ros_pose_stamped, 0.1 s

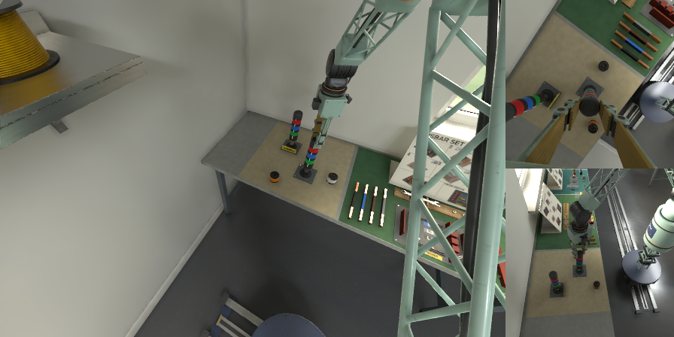R 797 320 257, 0 0 -100, -88 -48 0, 48. Camera 47 247 873, 56 31 -77, 48 -87 0
pose: {position: {x: 0.7965, y: 0.3203, z: 0.2573}, orientation: {x: -0.859, y: 0.512, z: -0.002, w: 0.001}}
gripper: {position: 0.0484}

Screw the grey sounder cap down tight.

pose: {position: {x: 0.7957, y: 0.3199, z: 0.2564}, orientation: {x: -0.754, y: 0.657, z: -0.002, w: 0.000}}
gripper: {position: 0.0429}
